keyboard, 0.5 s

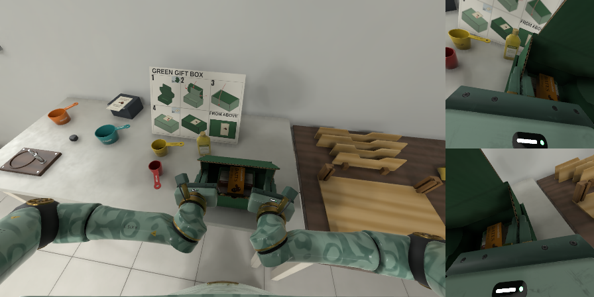R 146 490 292, 20 34 92, 97 9 -24, 3. L -63 492 323, 9 34 94, 99 -8 -7, 3. Base. Head 0 49. Camera 1477, 0 75 66, 100 0 0

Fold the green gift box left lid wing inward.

L> z21
